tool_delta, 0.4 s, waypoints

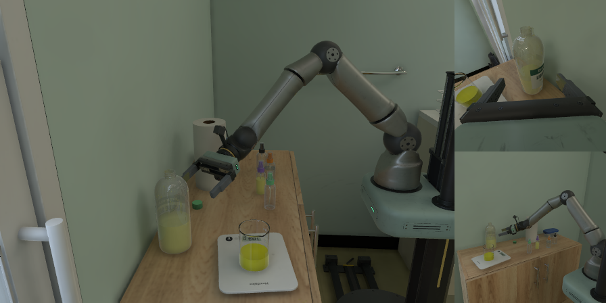R -90 421 896, -60 34 -73, -77 0 64, 110. Base. Camera 556, -1 34 94, 100 2 0

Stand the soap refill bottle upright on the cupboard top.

R501499495500500500500 B500500500
